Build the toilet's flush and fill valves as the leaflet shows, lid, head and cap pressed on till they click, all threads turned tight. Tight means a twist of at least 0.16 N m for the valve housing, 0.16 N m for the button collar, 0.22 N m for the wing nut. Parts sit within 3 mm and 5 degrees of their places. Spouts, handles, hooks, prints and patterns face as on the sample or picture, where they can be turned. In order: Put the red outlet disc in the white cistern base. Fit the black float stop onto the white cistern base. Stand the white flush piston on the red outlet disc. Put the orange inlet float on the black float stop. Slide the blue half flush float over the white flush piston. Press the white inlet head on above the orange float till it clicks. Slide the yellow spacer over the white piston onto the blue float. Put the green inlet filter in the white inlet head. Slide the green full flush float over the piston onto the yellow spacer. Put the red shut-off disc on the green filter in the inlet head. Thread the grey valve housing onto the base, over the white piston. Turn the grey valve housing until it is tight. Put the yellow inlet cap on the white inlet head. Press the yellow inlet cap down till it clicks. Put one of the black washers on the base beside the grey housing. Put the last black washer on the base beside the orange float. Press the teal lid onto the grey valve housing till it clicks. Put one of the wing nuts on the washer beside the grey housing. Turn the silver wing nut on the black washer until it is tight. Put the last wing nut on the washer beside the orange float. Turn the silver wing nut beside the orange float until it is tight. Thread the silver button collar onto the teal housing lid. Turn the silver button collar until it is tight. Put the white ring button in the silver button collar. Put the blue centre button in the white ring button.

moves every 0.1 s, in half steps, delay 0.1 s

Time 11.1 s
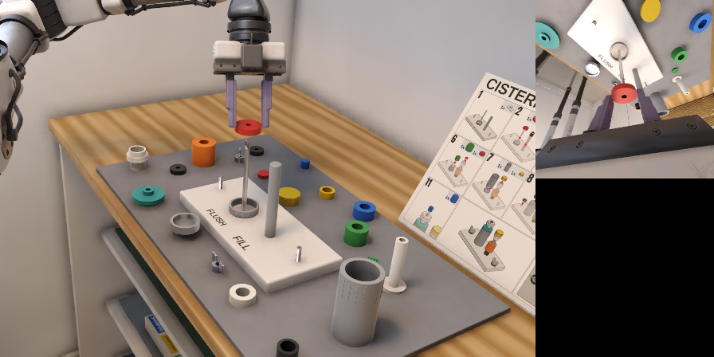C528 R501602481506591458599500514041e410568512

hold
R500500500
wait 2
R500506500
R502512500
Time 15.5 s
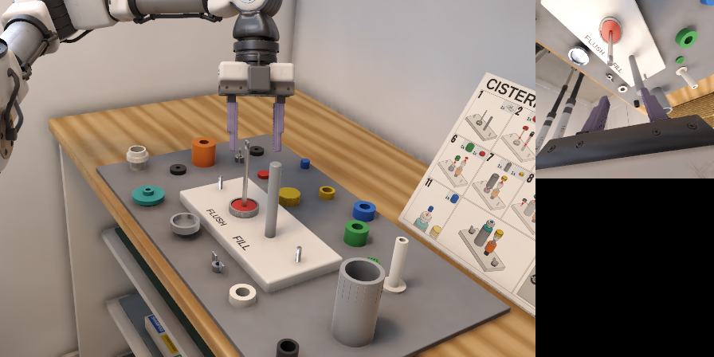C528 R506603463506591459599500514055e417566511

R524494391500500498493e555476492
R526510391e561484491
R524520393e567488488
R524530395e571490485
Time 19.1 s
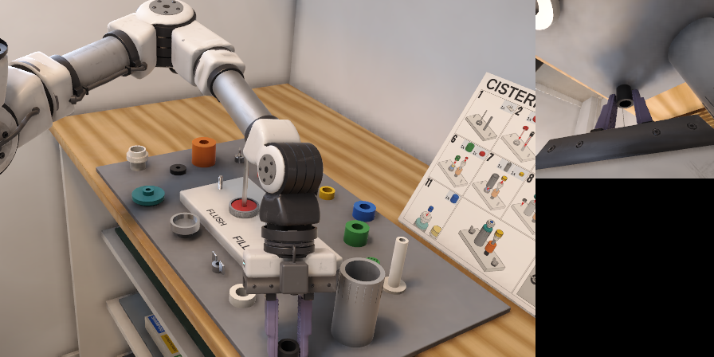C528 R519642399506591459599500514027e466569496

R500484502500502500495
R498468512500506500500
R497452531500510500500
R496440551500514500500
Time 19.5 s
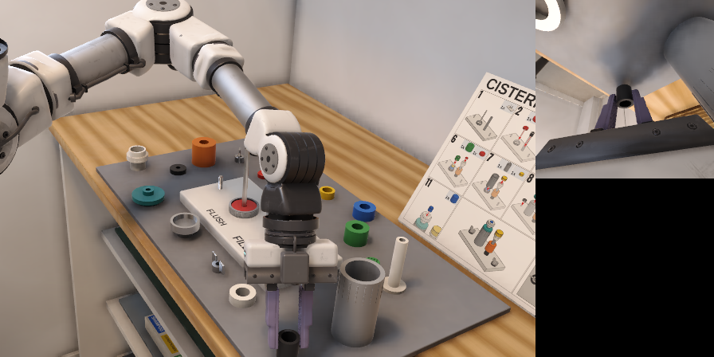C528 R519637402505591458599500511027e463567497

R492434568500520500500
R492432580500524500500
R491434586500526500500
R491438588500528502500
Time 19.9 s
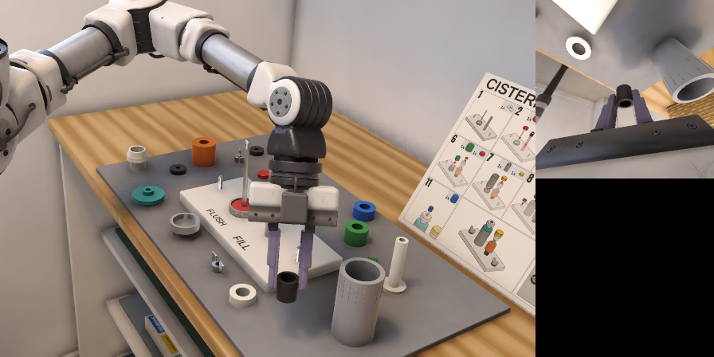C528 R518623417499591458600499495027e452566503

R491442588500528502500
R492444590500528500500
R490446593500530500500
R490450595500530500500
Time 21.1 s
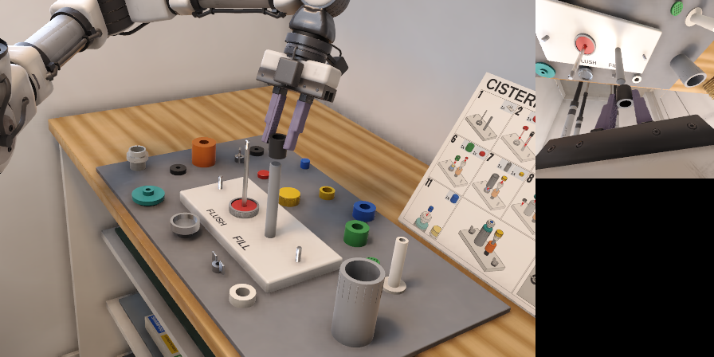C528 R513601464478590464585500448027e439561507

hold
hold
hold
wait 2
R500506500
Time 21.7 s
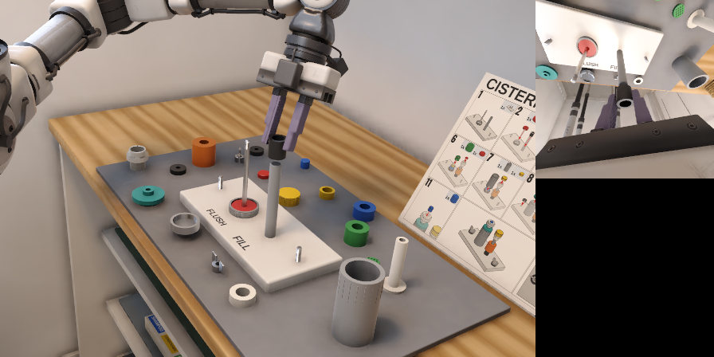C528 R513601465478591465585500447027e439561507

R500514500
R500518500
R500516498
R500512498
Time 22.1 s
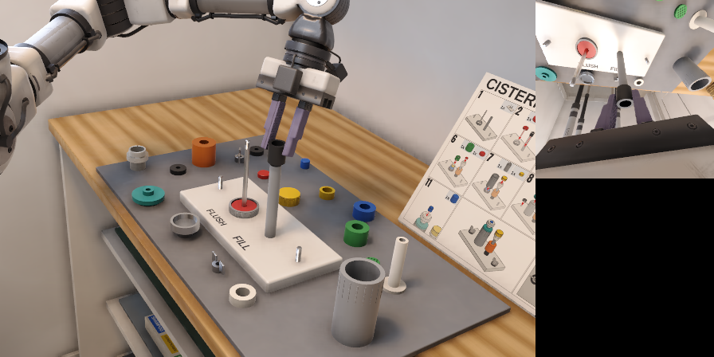C528 R513604465478591465585501447027e439563507

R500510500
hold
hold
hold
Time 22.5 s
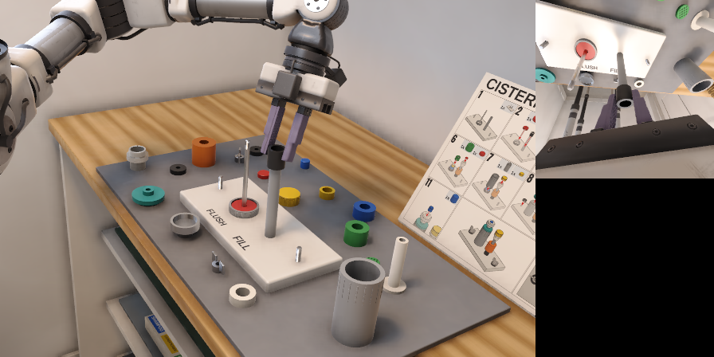C528 R512606465478591465585500448027e439564507

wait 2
R500510500
R500524500
R500546500
R500560500
R500570500
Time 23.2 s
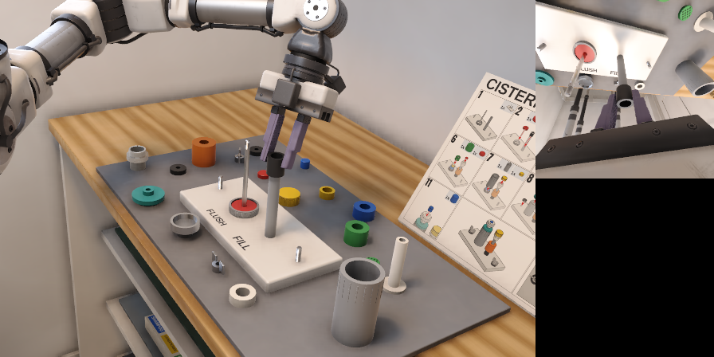C528 R512612465478591465585501447027e439568508

R500572500
R500572500
R500570500
R500564500e500524502
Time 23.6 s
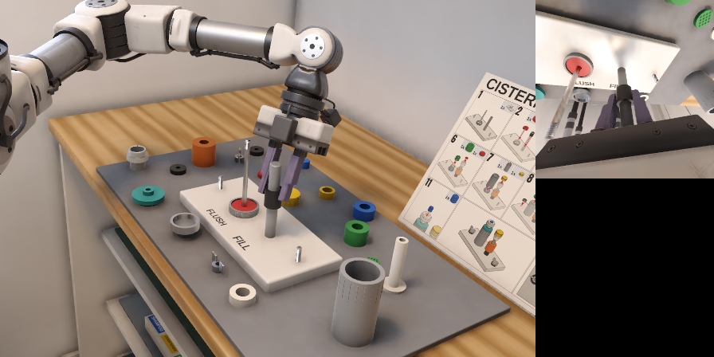C528 R512626464477591465585501447027e439576510

R500552500500500498513
R500536500
R500522500500500500500
hold
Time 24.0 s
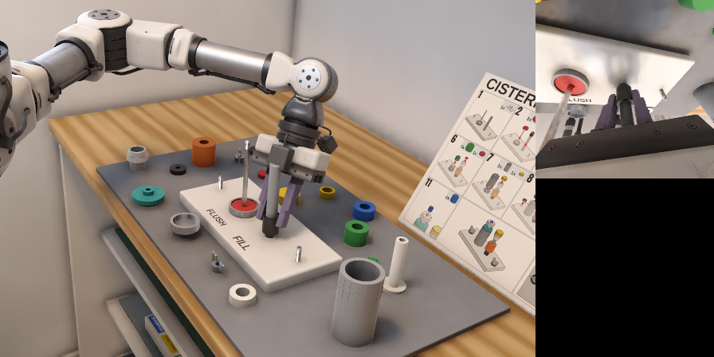C528 R512636465478591465585500447027e439579510

hold
hold
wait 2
R500490500
R500476500
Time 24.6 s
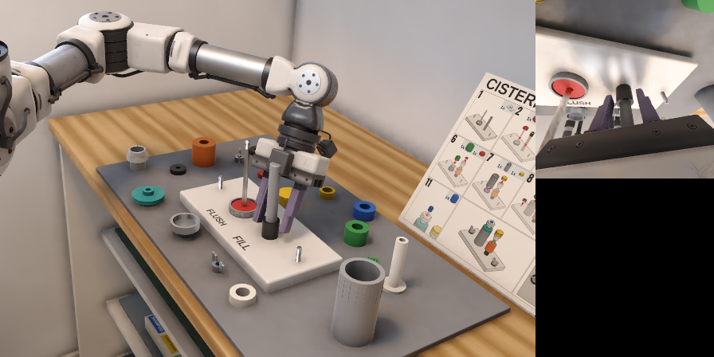C528 R512637464478591465585500447040e439579510

R500450500
R500428500
R500408502
R502400500
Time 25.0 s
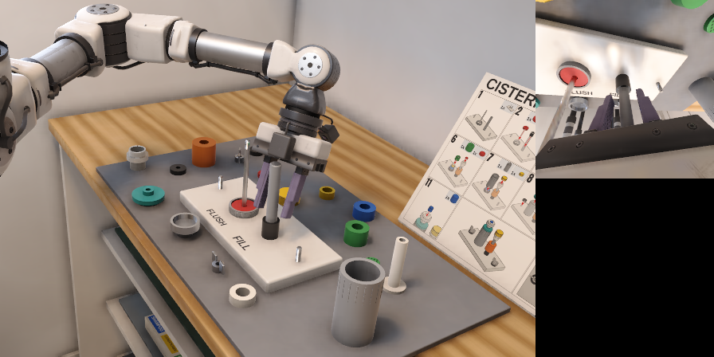C528 R512626464478591465585500447040e438573509

R507402495502500500500
R519412489504500497500
R544430481509500495500e539450478
R566450472513500492500e558452469
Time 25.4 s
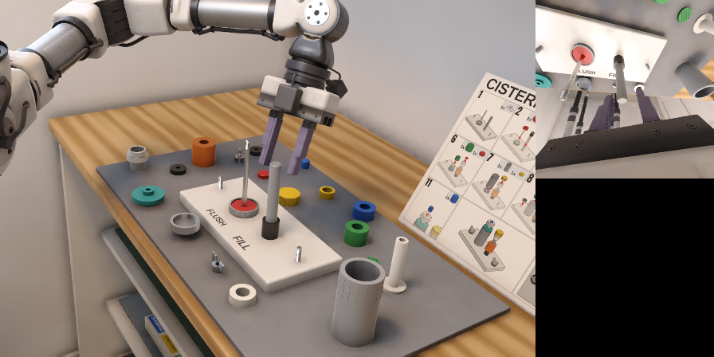C528 R515606463479592466585500448040e442563506

R585472461519502489500
R595492457520500487500
R599506457522500484500
R599518457522500484500
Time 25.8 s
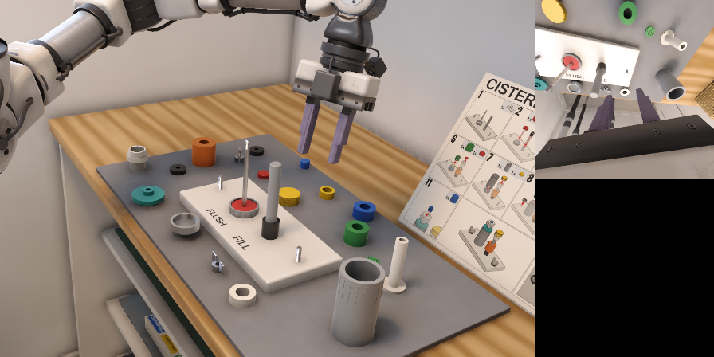C528 R532601456486597478585500447040e458556497

R597532457522500486500
R591542460520500487500
R582554465518500487500
R568560471516500487500
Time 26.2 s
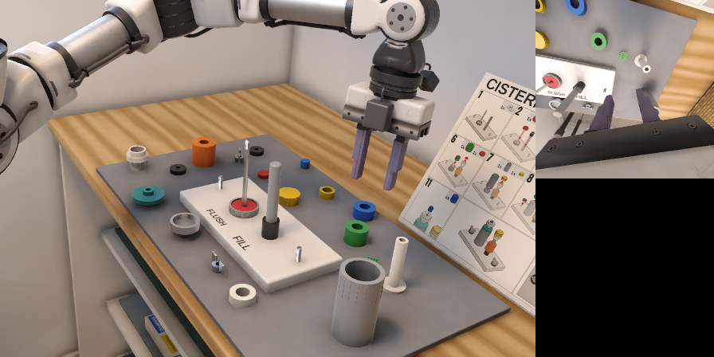C528 R551608447495600493585501447040e473557486

R548558481511500492500
R528550488507500495500
R514536496
R506524499
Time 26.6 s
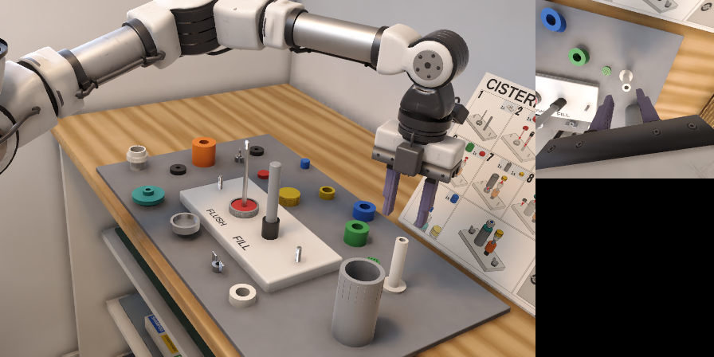C528 R560618443500600500585501447040e479560482

hold
R500504500
hold
hold
hold
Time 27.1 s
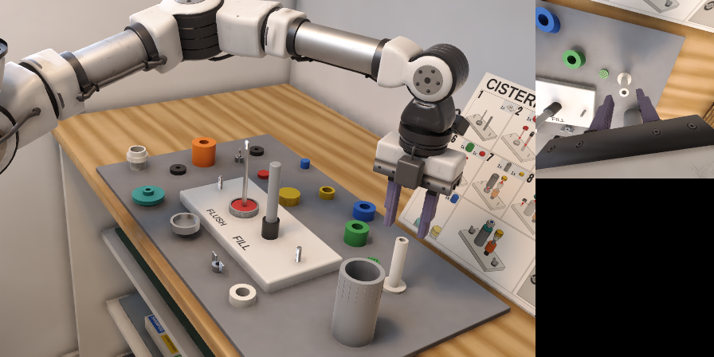C528 R560620444500600501585500447040e479561482

R498508500
R498516500
R498530500
R500538500
R500540500
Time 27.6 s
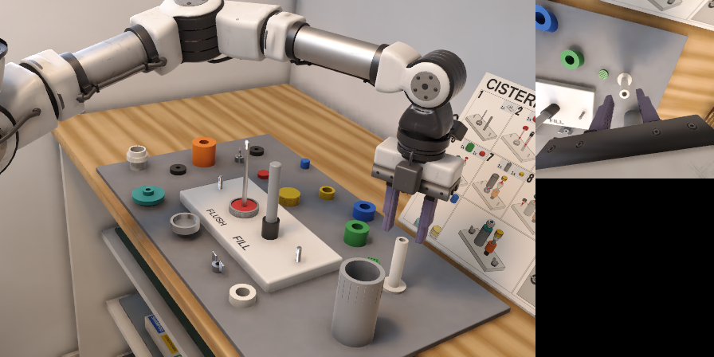C528 R560625443500600500585500447040e479564483

R500534500
R500524500
R500516500
R500506500
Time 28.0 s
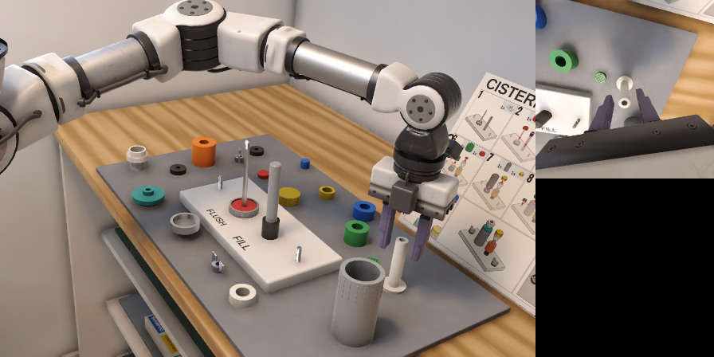C528 R560631444500600500585500447040e480566483

hold
hold
R500500500500500500475
R500500500
hold
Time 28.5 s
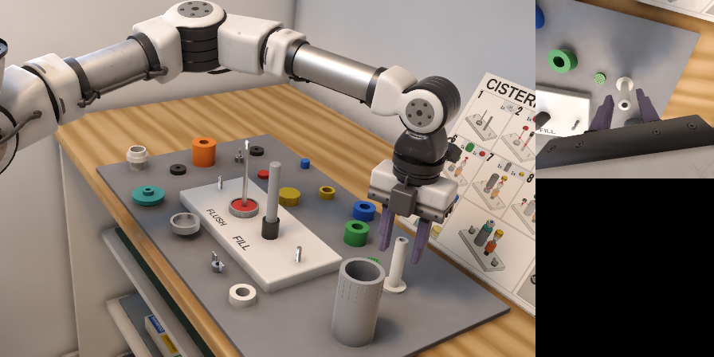C528 R560631444500600501585500447040e480566484

hold
hold
hold
R500500500500500500497
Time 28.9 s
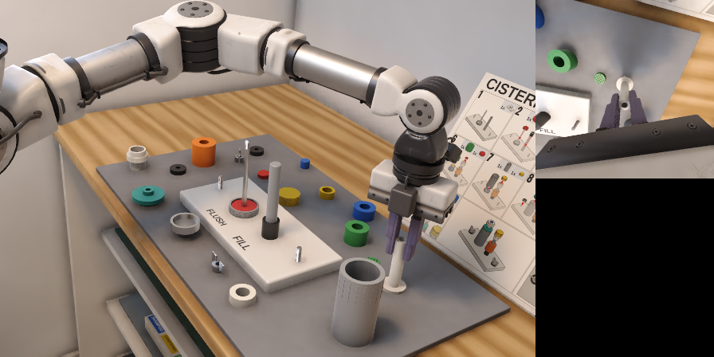C528 R560631444500600501585500447016e480566484

hold
R500498500
R498488500
R494472503
R482450513
R467432523
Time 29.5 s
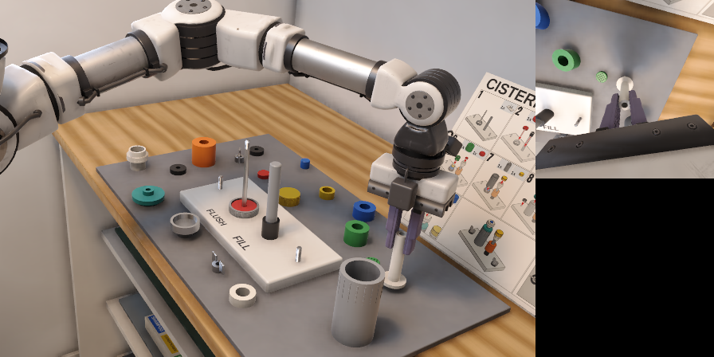C528 R559626444500600501585500447016e478564484

R449420534
R436418542
R427422550
R423426552e417452537
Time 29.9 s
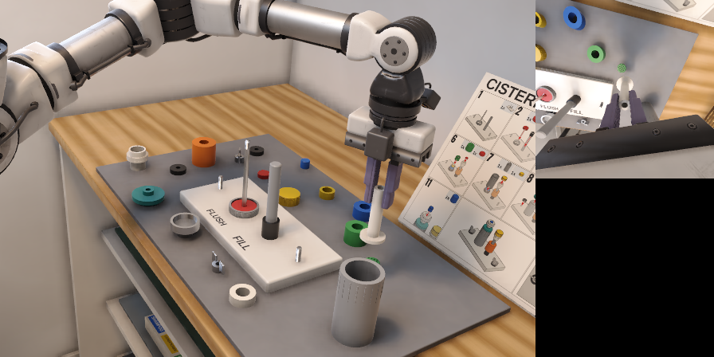C528 R547610452500600500585500447016e465555492

R419432553
R417434553e417480537
R416438557e419504541
R414442560e415504537
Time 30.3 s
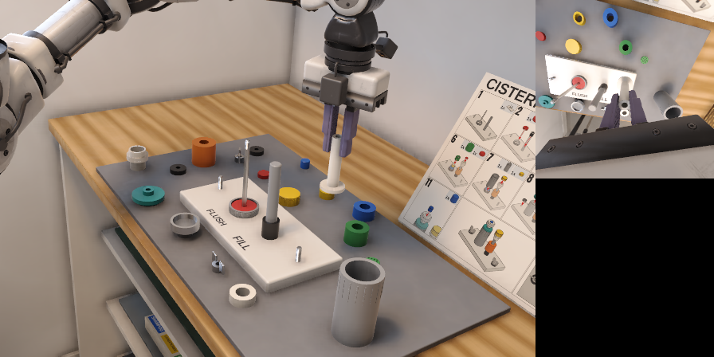C528 R530596463501600500585500447016e448550500

R412448560
R410452558
R410462560
R416474557
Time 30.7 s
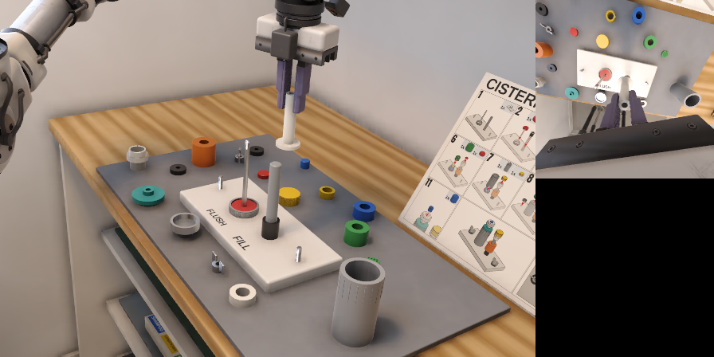C528 R512587475500600500585500447016e429549505

R430496547
R450514532e438500503
R472522518e460496500
R489518508e482496499
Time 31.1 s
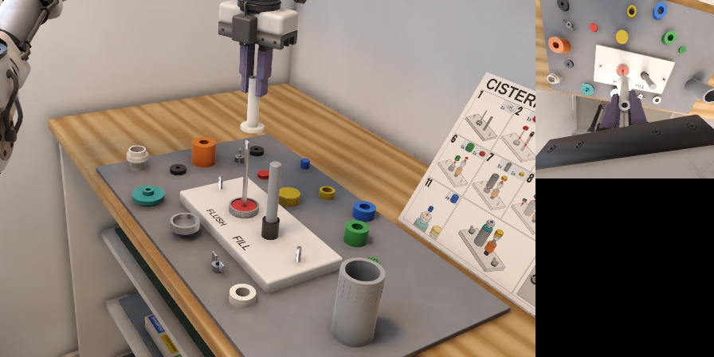C528 R501588483500600500585500447016e416549506

R498510502
hold
hold
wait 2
R500506500
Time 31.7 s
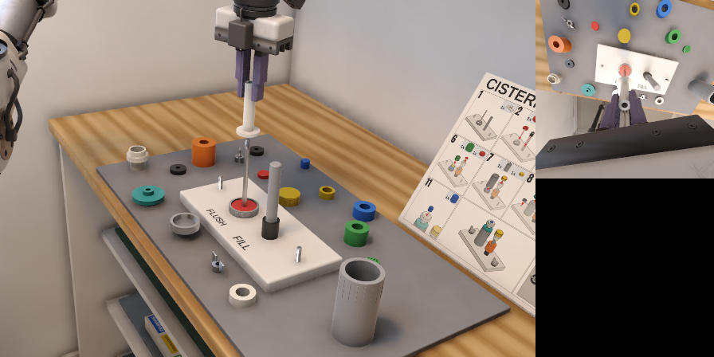C528 R501589483500600500585500447016e416550506

R500514498
R500518498
R500516500
R500512502
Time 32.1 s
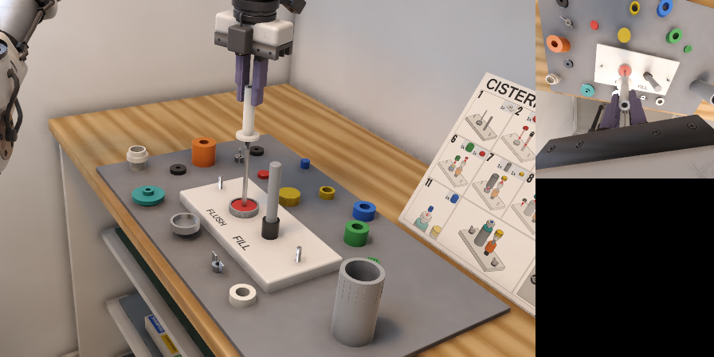C528 R501592483500600500585500447016e416551507

R500510500
hold
R500502500
hold
